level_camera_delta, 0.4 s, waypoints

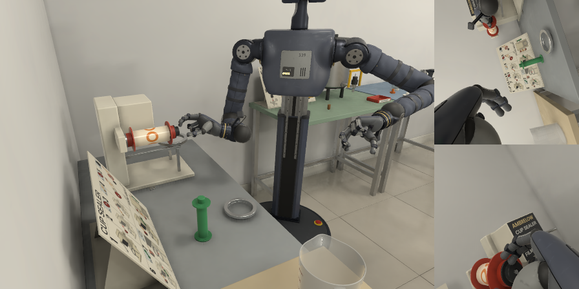R -124 376 1020, -82 10 -56, -53 -49 69, 44, tips 15 17 124, 24 76 125, 6 76 125, -10 41 66, -22 40 59. L 439 388 840, -31 35 -88, 95 12 -29, 58, tips 15 -10 124, 24 -83 125, 7 -83 125, -10 -40 66, -21 -39 59. Base. Camera 634, -1 40 92, 100 2 0

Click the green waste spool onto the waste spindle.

R507483461525476497479t501511498i500493500m500495499r500499499l501500499 L500500500500500500501t500500500i500500500m500500500r500500500l499500500 B500500500
